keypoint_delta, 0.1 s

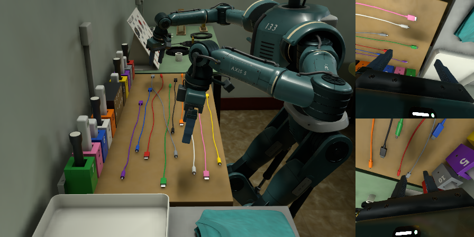R -115 528 1729, -20 96 21, -75 -1 -67, 44. L 16 458 894, -21 98 1, -4 0 -100, 110. Base. Camera 638, -1 43 90, 100 2 0

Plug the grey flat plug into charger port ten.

R489510519514500502501500519 L500500500 B500500500
